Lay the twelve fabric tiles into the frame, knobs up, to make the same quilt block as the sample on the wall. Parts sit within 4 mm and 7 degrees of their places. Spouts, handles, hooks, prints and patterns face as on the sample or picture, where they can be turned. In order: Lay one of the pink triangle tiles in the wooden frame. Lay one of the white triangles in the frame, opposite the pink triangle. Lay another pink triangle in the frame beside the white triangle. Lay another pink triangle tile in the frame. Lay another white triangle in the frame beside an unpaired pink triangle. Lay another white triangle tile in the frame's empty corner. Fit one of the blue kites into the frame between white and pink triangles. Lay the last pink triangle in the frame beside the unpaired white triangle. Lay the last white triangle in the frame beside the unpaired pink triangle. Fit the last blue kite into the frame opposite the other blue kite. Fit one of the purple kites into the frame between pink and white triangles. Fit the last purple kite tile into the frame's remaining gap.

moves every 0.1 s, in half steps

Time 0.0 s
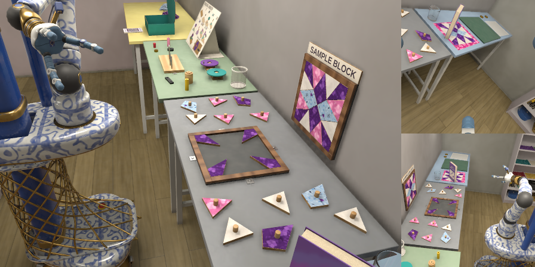C533 R418571442574525437435503424142t500418647i571541647m429541647e372546563

hold
R505504497t500506500i495497500m505497500
R517510494502500502500t500512500i490494500m510494500
R530516489503498503500t500511500i490494500m510494500
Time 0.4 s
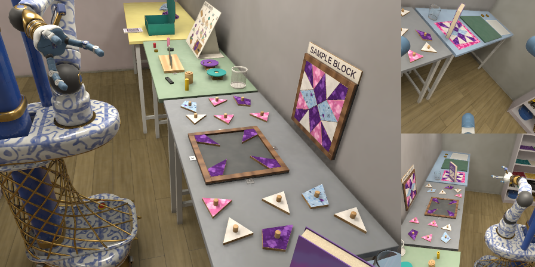C533 R421573441574526438435503424129t500427647i563536647m437536647e372545562

R540522489503498505500t500509499i491495499m509495499
R533520490t500506500i491495500m509495500
R514508497t500505500i490495500m510495500
Rt500506500i490494500m510494500
